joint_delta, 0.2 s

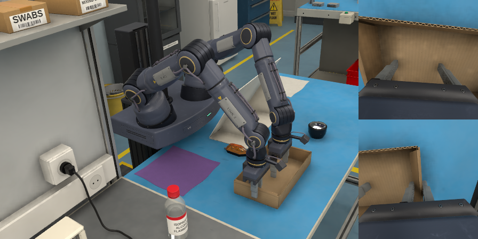R joints -5 60 -10 83 -17 38 11, 539 -183 35, 0 1 -100, 5 -100 -1, 19. L joints -22 72 -8 76 -18 40 36, 529 17 15, 0 0 -100, 5 -100 0, 99. Torso joints 586. Base. Camera 1032 -1103 880, -59 66 -47, 77 63 -8

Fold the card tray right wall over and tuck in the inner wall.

R499505499496501504501510 L506513501498500491498500 T499 B500500500
